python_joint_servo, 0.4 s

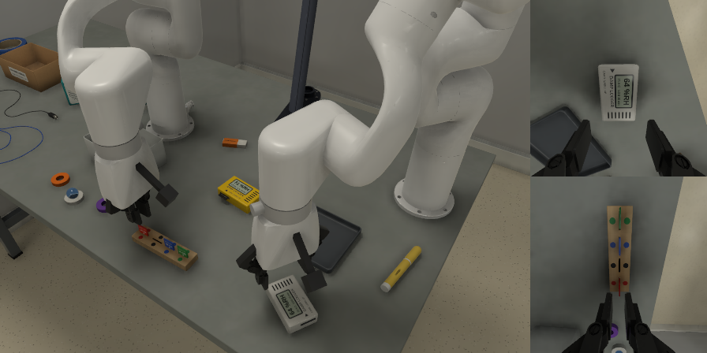R joints 0 -2 27 145 1 37 -56, 404 -157 86, 0 0 -100, 99 -13 0, 16. L joints -44 6 71 144 -9 35 85, 408 145 73, 0 0 -100, 77 -64 0, 70. Camera 826 313 679, -68 -32 -66, -42 91 -1
right.servo_j([0.004, -0.031, 0.465, 2.532, 0.021, 0.640, -0.986])
right.gripper.move(0.016)
left.servo_j([-0.767, 0.097, 1.242, 2.511, -0.159, 0.605, 1.477])
left.gripper.move(0.070)

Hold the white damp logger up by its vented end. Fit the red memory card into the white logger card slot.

right.servo_j([0.003, 0.014, 0.464, 2.539, -0.014, 0.592, -0.960])
left.servo_j([-0.648, 0.213, 1.096, 2.509, -0.358, 0.562, 1.619])
